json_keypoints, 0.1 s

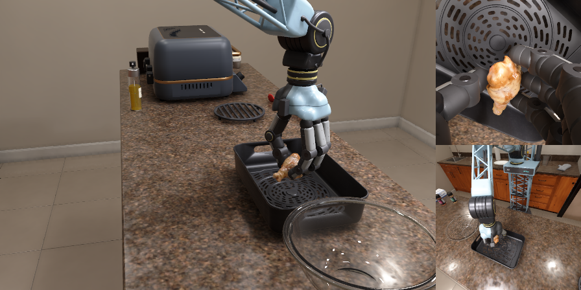R 910 174 1011, -2 -6 -100, 56 -83 4, 33, tips 0 -33 176, 30 10 179, 0 24 178, -30 14 179. Camera 573 -583 1418, 19 89 -41, 98 -21 0
{"arm": {"points": [912.2, 180.3, 1131.3, 895.4, 195.6, 1010.5, 925.3, 151.4, 1012.5], "thumb": [0.0, -32.6, 176.0], "index": [30.3, 9.7, 179.0], "middle": [0.0, 24.1, 177.8], "ring": [-30.3, 13.6, 178.9]}}

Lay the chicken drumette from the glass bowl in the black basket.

{"arm": {"points": [911.8, 189.3, 1095.1, 899.7, 199.1, 974.5, 921.3, 167.0, 976.0], "thumb": [0.0, -23.4, 173.7], "index": [30.3, 4.7, 176.9], "middle": [0.0, 22.4, 177.2], "ring": [-30.3, 7.0, 176.5]}}
